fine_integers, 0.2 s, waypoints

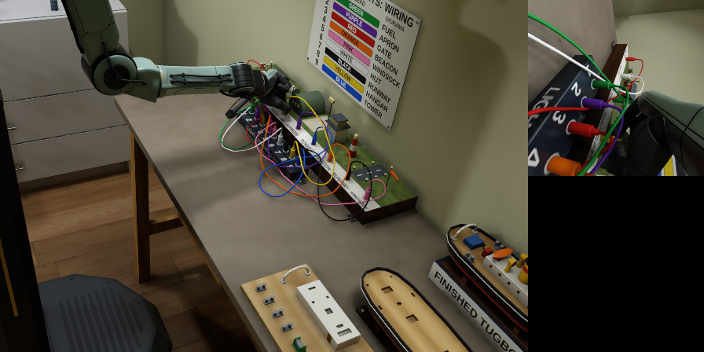R 696 101 66, 76 -23 -61, 30 95 2, 0, tips 20 43 127, 25 66 130, 8 55 78, -13 50 70. Base. Camera -91 -1141 916, 41 69 -60, 89 -44 10
69551,10095,6637,3492,21981,-1422,0,1997,4335,12729,2508,6629,13015,799,5456,7846,-1327,5027,7034,0,0,0

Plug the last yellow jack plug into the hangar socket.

68730,10192,7226,3471,22033,-1429,1794,2263,2907,12987,2250,8410,13054,799,5411,8618,-1328,4845,7941,1,0,-5
